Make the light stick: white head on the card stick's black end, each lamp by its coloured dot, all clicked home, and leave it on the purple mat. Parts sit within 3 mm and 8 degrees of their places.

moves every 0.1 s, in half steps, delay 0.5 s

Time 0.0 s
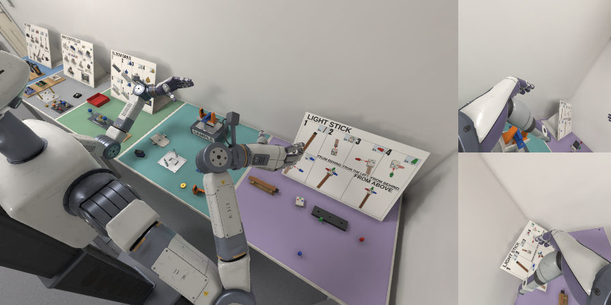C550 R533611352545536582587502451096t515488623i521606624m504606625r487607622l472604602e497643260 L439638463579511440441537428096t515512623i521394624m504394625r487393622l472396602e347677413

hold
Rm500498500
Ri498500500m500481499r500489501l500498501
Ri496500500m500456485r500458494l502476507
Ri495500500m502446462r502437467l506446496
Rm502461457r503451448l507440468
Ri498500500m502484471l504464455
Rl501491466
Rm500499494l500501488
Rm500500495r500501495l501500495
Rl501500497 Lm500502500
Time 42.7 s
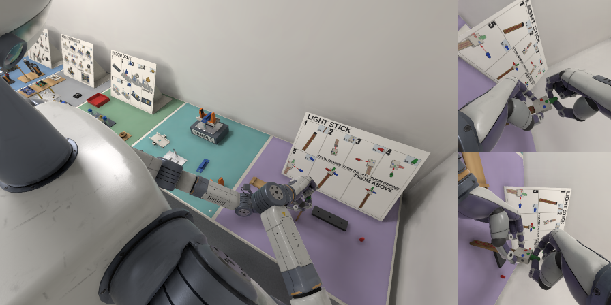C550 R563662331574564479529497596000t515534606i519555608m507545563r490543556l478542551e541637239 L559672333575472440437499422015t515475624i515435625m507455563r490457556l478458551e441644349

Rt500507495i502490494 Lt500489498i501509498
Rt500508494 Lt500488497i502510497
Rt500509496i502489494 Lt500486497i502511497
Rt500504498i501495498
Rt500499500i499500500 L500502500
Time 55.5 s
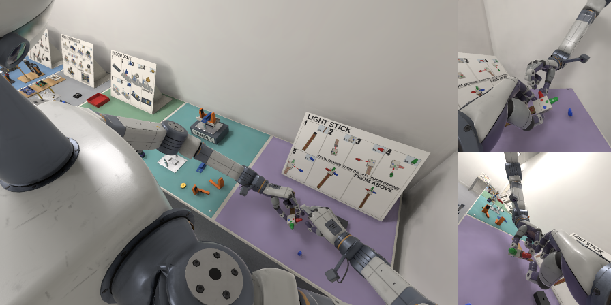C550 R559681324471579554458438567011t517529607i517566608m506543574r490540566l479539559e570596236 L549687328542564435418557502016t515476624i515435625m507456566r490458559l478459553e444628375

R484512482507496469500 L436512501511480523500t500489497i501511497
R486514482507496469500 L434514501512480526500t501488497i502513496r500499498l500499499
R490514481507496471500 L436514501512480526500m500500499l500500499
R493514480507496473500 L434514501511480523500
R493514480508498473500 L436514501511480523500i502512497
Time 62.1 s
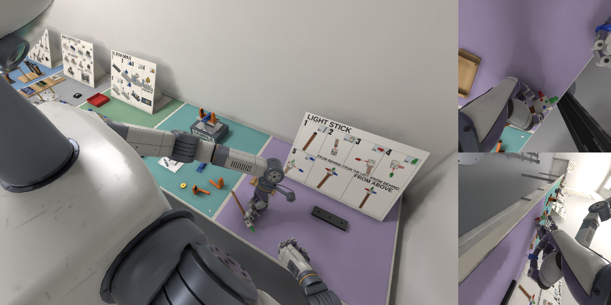C550 R547691306542549577411506545000t517534606i519555608m506544563r490542557l479541552e558599210 L511697331429546446460411477016t515476624i515435626m507455565r490458558l479459553e457626363

R419490536506470477500
R426494534505470479500
R437498530505474481500
R455506526503480486500
R475516519500488492500
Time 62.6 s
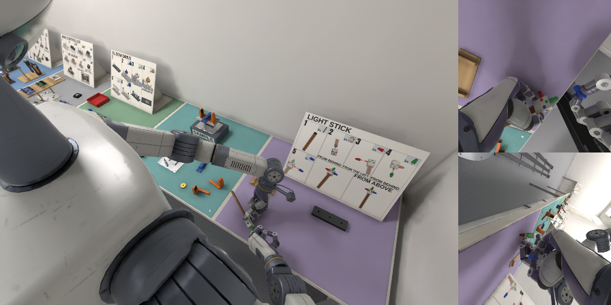C550 R523685317538536585408523531000t517534606i519555608m506545563r490543556l478542551e550610207 L511697331429546446460411477016t515476624i515435626m507455565r490458558l479459553e457626363

R495520511499494496500
R502518507
R505512503500498500500
hold
hold
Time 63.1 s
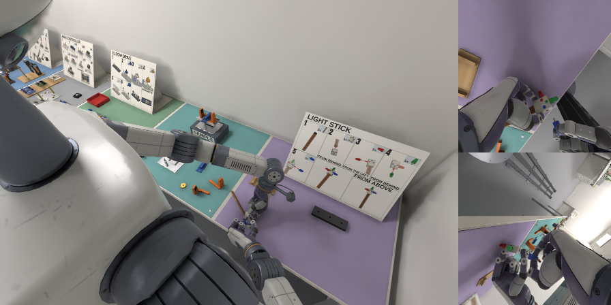C550 R507685325524528593408538512000t517534606i519555608m506545563r490543556l478542551e543621210 L511697331429546446460411477016t515476624i515435626m507455565r490458558l479459553e457626363

hold
R498502501501498502500
R500504502505498503500
R504506501505498503500e534484531
R504508499503498503500
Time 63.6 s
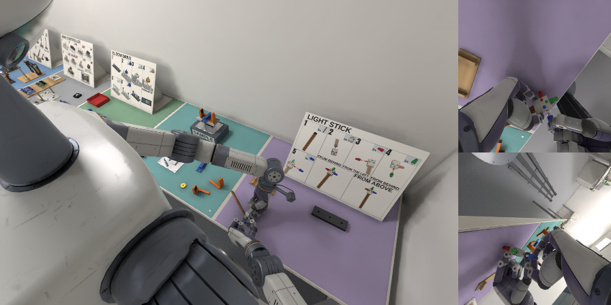C550 R507688326522528594409539510000t517534606i519555608m506545563r490543556l478542551e546622215 L511697331429546446460411477016t515476624i515435626m507455565r490458558l479459553e457626363

R508510502
R505510503
R503508503 Lt502494499r500500501l500500501
R502506500
hold
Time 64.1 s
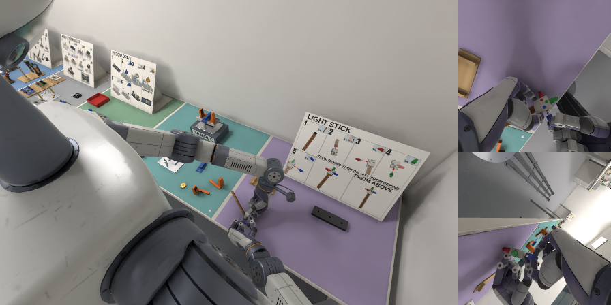C550 R507689326520526595408537510000t517534606i519555608m506545563r490543556l478542551e550620218 L511697331429546446460411477016t515476624i515435626m507455565r490458558l479459553e457626363

hold
Rt502508496i502492496
R502502500t502512493i503488493
R503506503t502513493
R505510503t502514493i503487492
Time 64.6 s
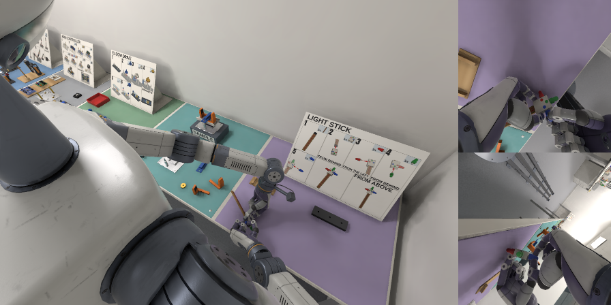C550 R508691327520525595407537509000t517534606i519555608m506545563r490543556l478542551e553619222 L511697331429546446460411477016t516476624i515435626m507455565r490458559l478459553e457626363

R507514504
R510518502 Li500507498
R512520503 Lt501493499i500508498r499500499l500500499
R511518505 Lt501493498i501511497m500500499r499499498l500499499
R512518503 Lt501492498i502512497m500500498l500499498
R514518503498500500500 Lt502491498i502514496r500499498
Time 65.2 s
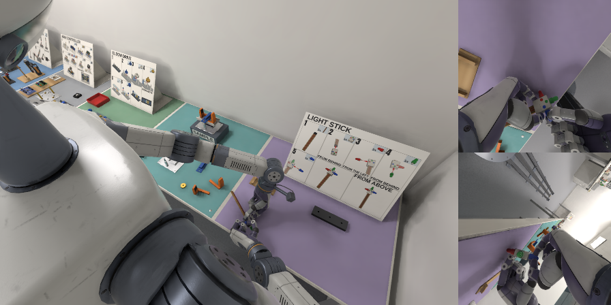C550 R508691327520525595407536510000t516535606i519555608m506545563r490543556l478542551e553619223 L511697331429546446460411477016t516475624i515434626m507455565r490458559l478459553e457626363

Lt501491498i502515496
hold
hold
R514518503 Lm500500499
R514520503
